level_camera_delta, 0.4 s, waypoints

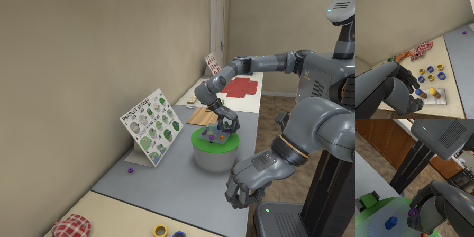R 198 489 779, 0 100 1, 97 1 -23, 18, tips 16 30 123, 25 64 124, 6 64 124, -13 40 64. L 130 374 301, 1 100 1, 99 -1 12, 23, tips 16 -27 124, 25 -67 125, 6 -67 125, -13 -40 66. Base. Camera 662, -4 47 88, 100 7 0

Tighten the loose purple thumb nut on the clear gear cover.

R500500499500536500485t503519494i499489497m500491497r500500496 L500500500t500500500i500500500m500500500r500500499 B500500500
